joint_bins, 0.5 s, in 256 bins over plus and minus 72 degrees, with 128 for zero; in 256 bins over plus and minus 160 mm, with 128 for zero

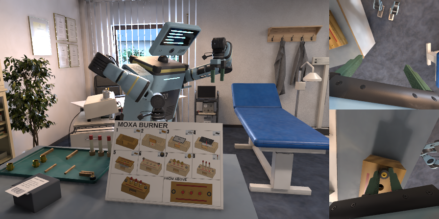R joints -12 117 5 126 -85 56 165, 342 -397 99, 0 0 -100, -85 53 0, 25. L joints 120 18 -69 91 105 -114 79, 428 60 373, 0 0 -100, 0 100 0, 110. Torso joints 478. Base. Camera 1073 -1267 512, -61 77 -21, 79 62 -1

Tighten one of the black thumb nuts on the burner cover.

127 126 130 128 127 131 59 84 128 128 128 128 128 128 128 255 128 128 128 128
